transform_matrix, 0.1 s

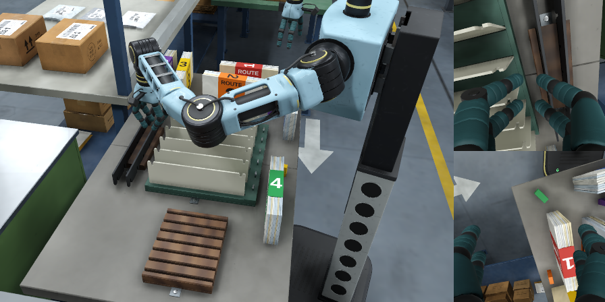R 312 -344 182, 0 0 -100, 0 100 0, 112, tips 19 -66 131, 19 66 131, -19 66 131, -19 -66 131. L 529 252 105, -1 0 -100, 100 3 -1, 14, tips 19 16 131, 19 -15 131, -19 -15 131, -19 15 131. Base. Camera -83 1088 811, 32 -71 -62, -91 -42 2
right matrix: -1.000 0.000 -0.001 0.312 0.000 1.000 -0.002 -0.344 0.001 -0.002 -1.000 0.182; gripper: 0.112; thumb: 0.019 -0.066 0.131; index: 0.019 0.066 0.131; middle: -0.019 0.066 0.131; ring: -0.019 -0.066 0.131
left matrix: -0.034 0.999 -0.013 0.529 0.999 0.034 -0.002 0.252 -0.002 -0.013 -1.000 0.105; gripper: 0.014; thumb: 0.019 0.016 0.131; index: 0.019 -0.015 0.131; middle: -0.019 -0.015 0.131; ring: -0.019 0.015 0.131
base: 0.000 0.000 0.000

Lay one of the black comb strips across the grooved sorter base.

right matrix: -1.000 0.000 -0.002 0.312 0.000 1.000 -0.001 -0.345 0.002 -0.001 -1.000 0.182
left matrix: -0.241 0.971 -0.006 0.561 0.971 0.241 0.001 0.236 0.002 -0.006 -1.000 0.080; thumb: 0.019 0.016 0.130; middle: -0.019 -0.016 0.131
